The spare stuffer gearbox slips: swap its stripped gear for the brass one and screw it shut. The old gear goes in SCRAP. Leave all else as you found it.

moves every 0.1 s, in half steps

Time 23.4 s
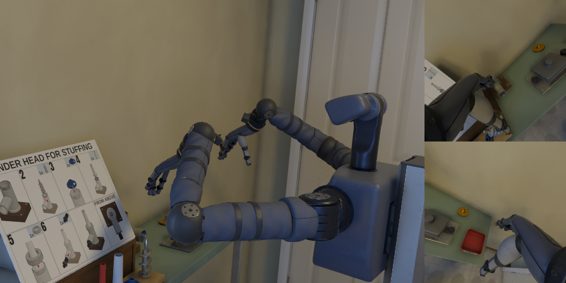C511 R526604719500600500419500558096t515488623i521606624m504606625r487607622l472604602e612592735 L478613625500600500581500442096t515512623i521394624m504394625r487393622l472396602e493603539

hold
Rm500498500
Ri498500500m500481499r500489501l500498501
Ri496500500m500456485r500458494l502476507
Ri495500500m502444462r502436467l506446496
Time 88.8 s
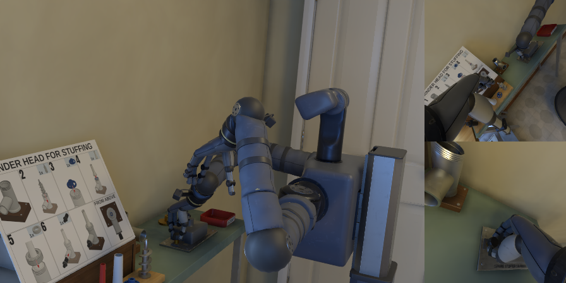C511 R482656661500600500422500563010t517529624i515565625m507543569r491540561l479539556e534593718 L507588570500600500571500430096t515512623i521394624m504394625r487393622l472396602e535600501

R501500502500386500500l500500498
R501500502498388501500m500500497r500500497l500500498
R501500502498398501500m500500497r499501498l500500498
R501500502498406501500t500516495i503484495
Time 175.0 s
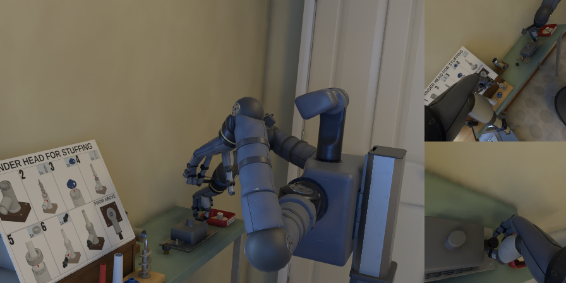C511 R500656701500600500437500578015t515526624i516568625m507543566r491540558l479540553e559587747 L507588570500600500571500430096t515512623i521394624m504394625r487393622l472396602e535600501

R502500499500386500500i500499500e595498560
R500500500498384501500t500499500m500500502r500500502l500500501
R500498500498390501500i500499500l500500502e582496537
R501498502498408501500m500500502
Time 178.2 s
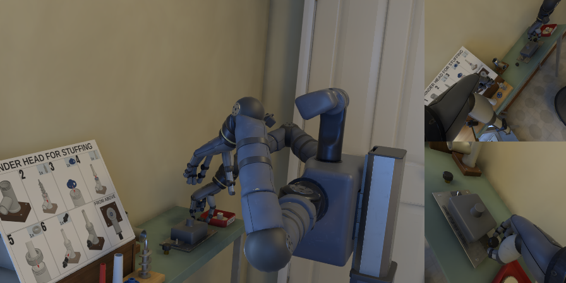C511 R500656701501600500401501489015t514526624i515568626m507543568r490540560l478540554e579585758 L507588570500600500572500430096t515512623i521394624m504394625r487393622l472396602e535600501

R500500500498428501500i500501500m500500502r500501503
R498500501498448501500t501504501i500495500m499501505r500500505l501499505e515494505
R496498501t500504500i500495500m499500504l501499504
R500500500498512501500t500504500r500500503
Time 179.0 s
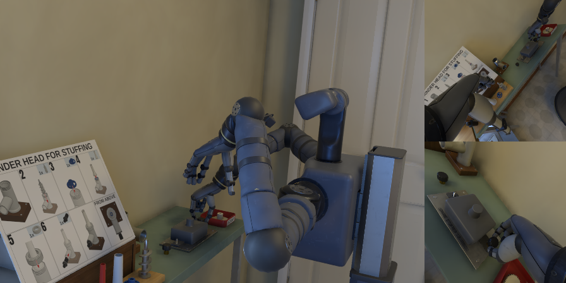C511 R500656701501600499400501502011t515529624i516565625m506543572r490541564l479539558e579586758 L507588570500600500572500430096t515512623i521394624m504394625r487393622l472396602e535600501

R500500500502602499500t502518494i502481493m500500497r500500497l501501497
R500498500502610499500m500500497r500500497e410488448
R500498500502612499500m500500497l500500498
R500498500502612499500t503518495m500500497r500500497l500500498
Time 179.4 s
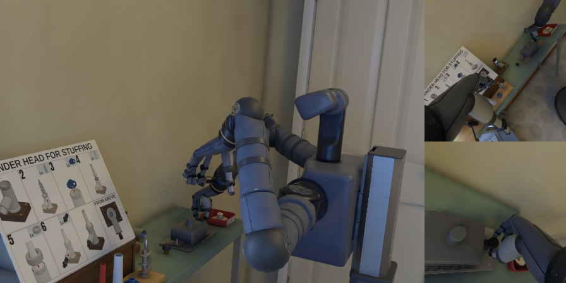C511 R500656701500600499438501579010t514529624i515564625m506544568r490540561l479540555e561585748 L507588570500600500572500430096t515512623i521394624m504394625r487393622l472396602e535600502

R502498499502600499500t502512497i502488497m500500499r500500499
R502498499502558499500t501503499i501497499m500500501r500500501l500500501
R502498499500504500500t500499500i500501500m500500502
R502498499500444500500t500497500i499502500
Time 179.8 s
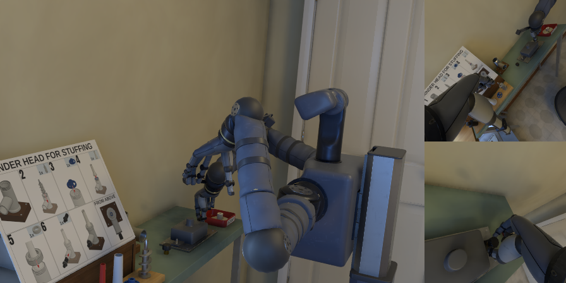C511 R500656701500600499461501592013t515528624i515567625m506543569r491540561l479540555e552586741 L507588570500600500571500430096t515512623i521394624m504394625r487393622l472396602e535600502

R503498501500404500500e567486552
R503500501500390500500
R503500501498386501500
R500500500498384501500m500500501
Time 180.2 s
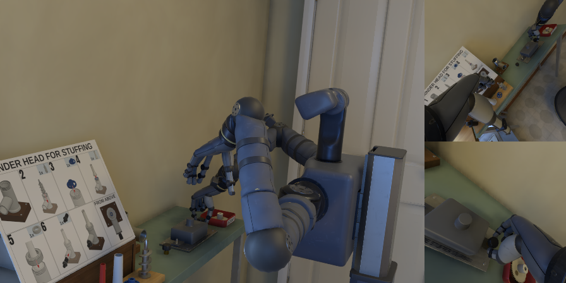C511 R500656701501600500407501536015t514526624i515568625m506544569r491540561l479540555e569585753 L507588570500600500571500430096t515512623i521394624m504394625r487393622l472396602e535600501

R500500500498390501500e583496539
R500500500498408501500i500501500m500500502r500500502l500500502
R500498500498422501500t500499500m500500502e537490512
R500498500496432501500t501502500i501496500m500500504r499500504l500499504
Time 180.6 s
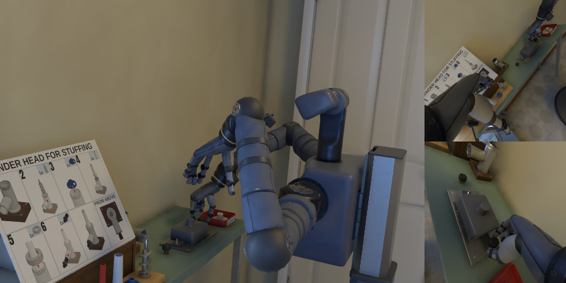C511 R500656701502600500404502471016t514526624i515569625m506543571r491540563l478540557e581584758 L507588570500600500572500430096t515512623i521394624m504394625r487393622l472396602e535600501

R498498501497458503500t501504500
R498500501499490503500i500496500
R500500500500526500500t500502500i500497499r500500501
R502500499499556498500t500509498i501489497m500500499r500500499l501500498
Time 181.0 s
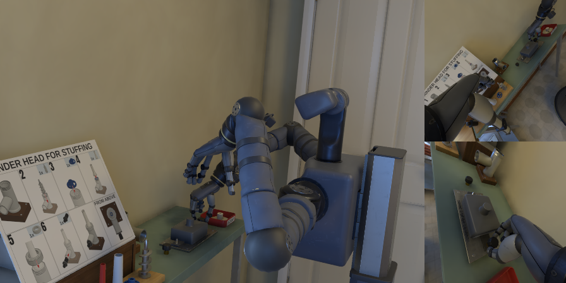C511 R500656701501600500404501473013t515527624i515566626m506543574r490540566l478539560e582584758 L507588570500600500572500430096t515512623i521394624m504394625r487393622l472396602e535600501

R500500500500572500500t502516495i503482494m500500497r500500497
R498500501502584499500t502518494i503480493l501501497
R500500500502594499500t503519494i503480493m500500497r500500497
R500500500500604500500m500500497r500500497l501501497
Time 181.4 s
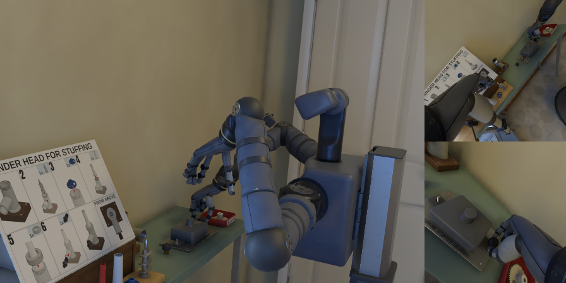C511 R500656701501600499407501536010t515529624i515564625m507543570r490540562l479540556e573584755 L507588570500600500572500430096t515512623i521394624m504394625r487393622l472396602e535600501

R500500500500610500500m500500497
R501498502502614499500m500500497r500500497l500500498
R500498500502614499500t502517495i503481494l500500498e412500431
R502498499501584497500t501509498i502491498r500500499l500500499
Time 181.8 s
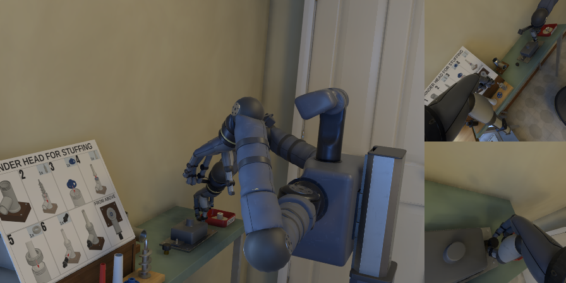C511 R500656701500600499462501592010t514529624i515564625m507543567r490540559l479540554e555585743 L507588570500600500571500430096t515512623i521394624m504394625r487393622l472396602e535600501

Rt500500499i500501500m500500502r500500501l500500501
R502500499500478500500t501498500i500501500m500500502
R503500501500426500500t500497500i499502500
R503500501500396500500t500498500
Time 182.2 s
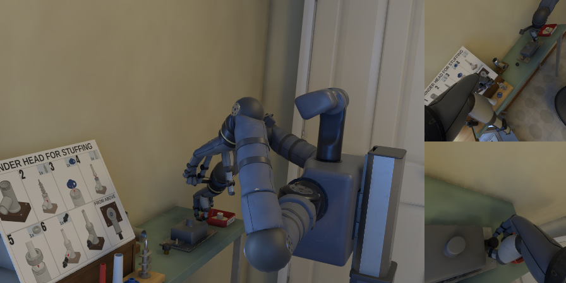C511 R500656701501600500438501579014t515526624i515567626m507543569r490540560l478540555e556584744 L507588570500600500571500430096t515512623i521394624m504394625r487393622l472396602e535600501

R502500499500388500500
R502500499498388501500r500500501
R500500500498392501500m500500501l501500501e592504551
R500498500498402501500e572494533
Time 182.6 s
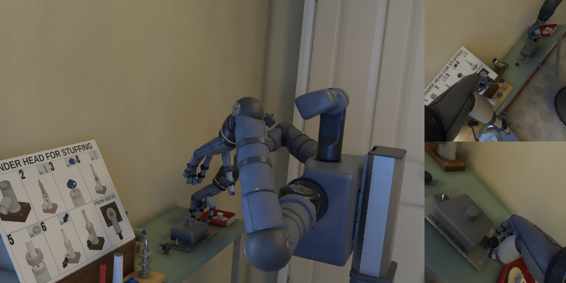C511 R500656701501600500401501511015t515526624i515568626m507543569r490540561l479540555e574585756 L507588570500600500571500430096t515512623i521394624m504394625r487393622l472396602e535600501

R500498500498416501500m500500502r500500502l501500501e549488518
R500498500496426501500i500501500m500500502l500500502
R499498503497438503500t500503501i500495500m499500505r500500504l500499504
R499498503499464503500
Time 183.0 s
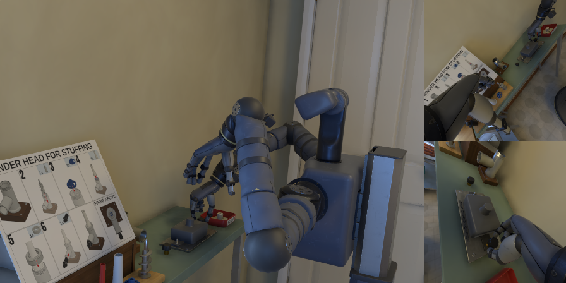C511 R500656701500600500408500462014t515527624i515566626m506543573r490540564l479539558e582584758 L507588570500600500572500430096t515512623i521394624m504394625r487393622l472396602e535600501

R500500500498496501500
R500502500500532500500t501503499i501494498m500501500
R500502500500558500500t501511497i502487496m500500497r500501498l500501498
R500500500500570500500t502516495i503482494r500500497l501500497
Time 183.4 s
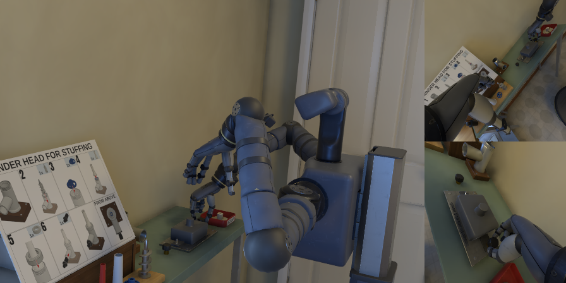C511 R500656701500600499401500488011t514528624i515564625m506544573r490540565l479539558e581584758 L507588570500600500572500430096t515512623i521394624m504394625r487393622l472396602e535600501

R500500500500582500500t502518494i503481493m500500497l501500497
R500500500502596499500t503518494i503480493m500500497r500500497l501501497
R500498500502606499500m500500497r500500497l501500498
R500498500502612499500m500500497l500500498e409490445
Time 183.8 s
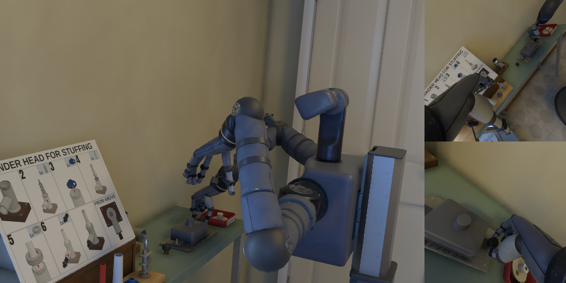C511 R500656701500600499412501547011t515529624i515564625m506544570r490540561l479540555e568584752 L507588570500600500572500430096t515512623i521394624m504394625r487393622l472396602e535600501

R500498500502614499500m500500497r500500497l500500498
R502498499501612497500
R501498497501580497500t503519494m500500497r500501497l500501498
R501498497501536497500
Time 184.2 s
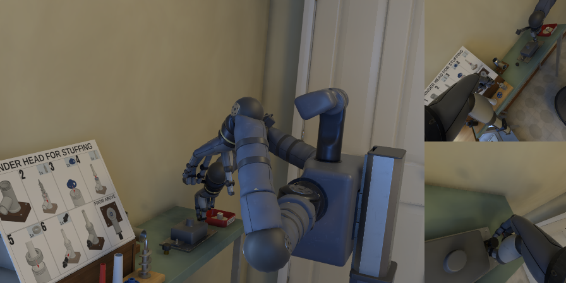C511 R500656701500600499467501594011t514528624i515564625m506544566r490540559l479540553e553585741 L507588570500600500571500430096t515512623i521394624m504394625r487393622l472396602e535600501

Rm500500497l500501498
Rm500501498r499501499
Rt502517495i503483494
R501498497500498500500t501508498i501492498r500501500
R501498497500496500500t500499500i500501500m500499501r501499501l500500501
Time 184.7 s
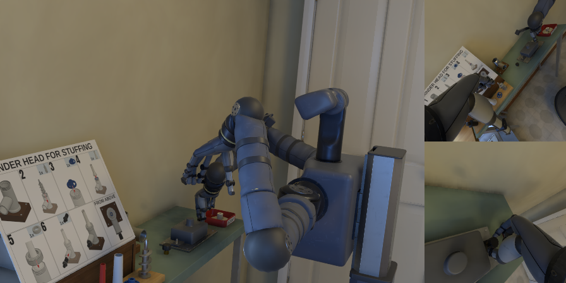C511 R500656701500600500470500595011t515529624i515564625m506545563r490541557l478541551e552585740 L507588570500600500571500430096t515512623i521394624m504394625r487393622l472396602e535600501

R502498499500464500500t500498500i500501500
R502498499500422500500t500497500i500502500e552486542
R503500501498396501500
R503500501498388501500t500498500
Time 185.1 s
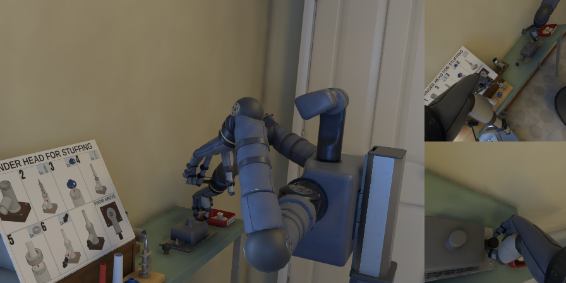C511 R500656701501600499429501571015t515526624i515567626m506544564r491540558l478541552e561583747 L507588570500600500571500430096t515512623i521394624m504394625r487393622l472396602e535600501

R503500501498388501500t500499500
R500498500498392501500e585506545
R500500500498404501500e566492528
R500500500499418503500
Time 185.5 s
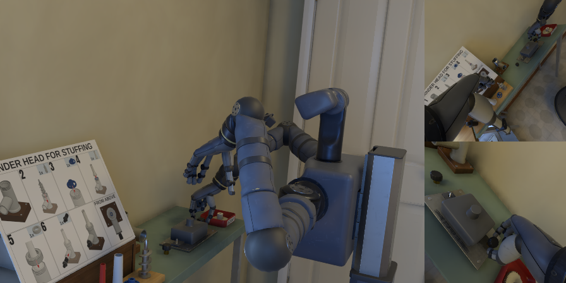C511 R500656701501600500400501501016t515525624i515568626m506544564r491540558l478541552e578583757 L507588570500600500572500430096t515512623i521394624m504394625r487393622l472396602e535600501

R500500500499430503500i500501500m500500502r500500501l500499501
R499498503498440501500t500503501i500495500m500500510r499500508l501498507e516492503
R498498501498466501500
R498500501498496501500t500504501
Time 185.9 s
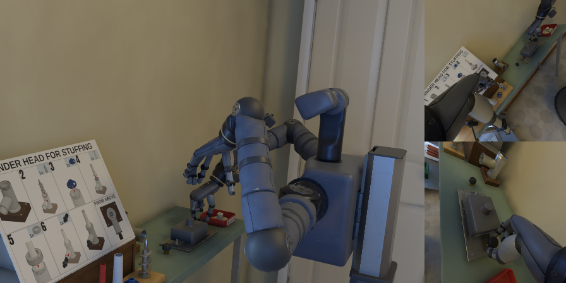C511 R500656701500600500408500461013t515527625i515566626m506543572r490540564l479539558e582582758 L507588570500600500572500430096t515512623i521394624m504394625r487393622l472396602e535600501

R502502499500532500500t501504499i501495499e496508501
R502500499500558500500t501512496i502488496m500500498r500500498l500500499
R500500500500570500500t502515495i503484494m500500497r500500497l500500497
R500500500500584500500i502483494m500500497l501500497
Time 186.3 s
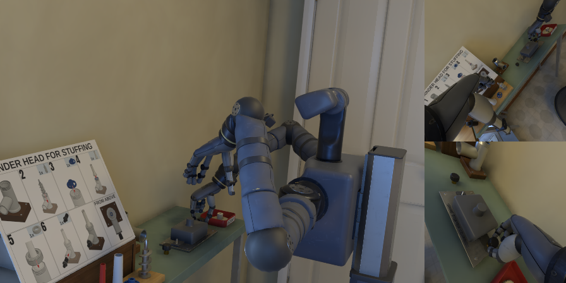C511 R500656701501600499401500488011t514528624i515565626m506543573r490540565l479539559e579583757 L507588570500600500571500430096t515512623i521394624m504394625r487393622l472396602e536599501

R500498500502596499500t503517495i503481493m500500497r500500497
R500498500502604499500m500500497r500500497l501501498e416488453
R500498500502610499500m500500497l500500498
R500498500502614499500t503518495m500500497r500500497l500500498
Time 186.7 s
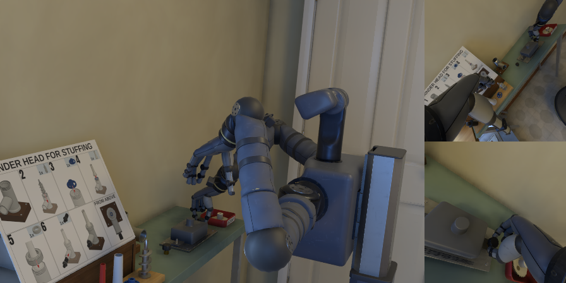C511 R500656701500600499423501564011t515529624i516564625m507544569r490540561l479540555e564582749 L507588570500600500572500430096t515512623i521394624m504394625r487393622l472396602e535599501

R500498500502614499500t502516495i502483494l500500498e414502432
R501498497501580497500t501507498i501492498m500500499r500500499l500501500
Rt500499500i500501500m500500502r500500501l500500501
R502498499502472499500t500498500i500502500
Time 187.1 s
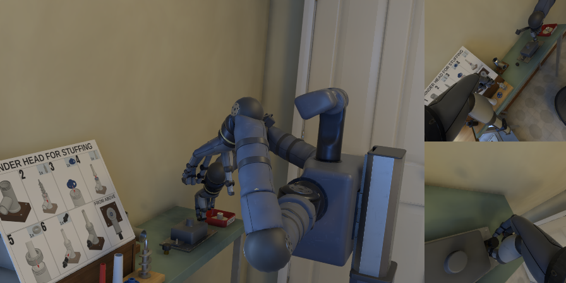C511 R500656701500600499469501595012t514528624i516565625m507544567r490540559l479540554e552583740 L507588570500600500571500430096t515512623i521394624m504394625r487393622l472396602e535599501

R502498499500422500500t501497500i500502500
R503498501500394500500r500500501
R503500501500386500500
R502500499500388500500
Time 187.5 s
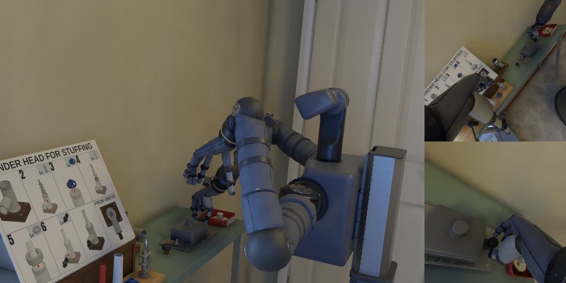C511 R500656701501600500416501554016t515525624i516567625m507544569r490540561l479539555e566583750 L507588570500600500571500430096t515512623i521394624m504394625r487393622l472396602e536600501

R500500500498394501500m500500501r500500501l501500501e586506547
R500500500498404501500e569490530
R500500500498418501500
R500498500498428501500m500500502r500500502l500500502
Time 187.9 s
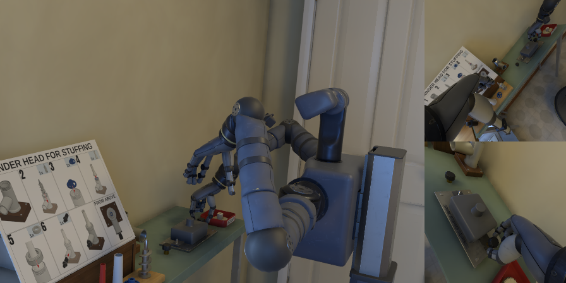C511 R500656701501600500401501487016t515525624i516568625m507544570r490540562l479539556e579582757 L507588570500600500572500430096t515512623i521394624m504394625r487393622l472396602e535600501

R499498503498440501500t500503501i499496500m500500505r500500504l500500504e519494506
R499498503499466503500
R500500500498496501500t500504500
R502502499499532498500t501504499i501496499e496506501
